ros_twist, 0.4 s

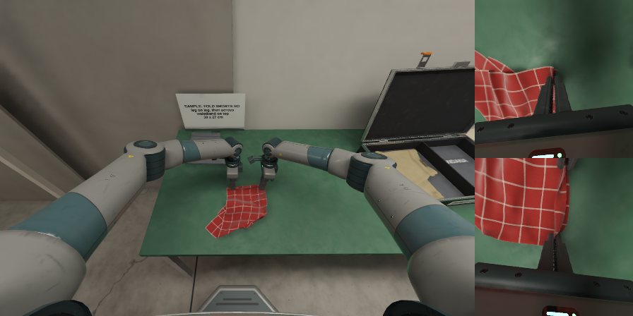R 628 -125 17, -11 9 -99, 99 0 -11, 3. L 629 21 18, -12 0 -99, 99 -1 -12, 6. Base. Head 0 49. Camera 135 -1 807, 66 0 -75, 0 -100 0

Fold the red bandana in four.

right_twist: {linear: {x: -0.007, y: -0.001, z: 0.072}, angular: {x: 0.00, y: -0.04, z: 0.00}}
right_gripper: {position: 0.000}
left_twist: {linear: {x: -0.007, y: 0.001, z: 0.071}, angular: {x: 0.00, y: -0.04, z: 0.00}}
left_gripper: {position: 0.000}
cmd_vel: {linear: {x: 0.000, y: 0.000}, angular: {z: 0.000}}
head: {pan: 0.00, tilt: 0.00}
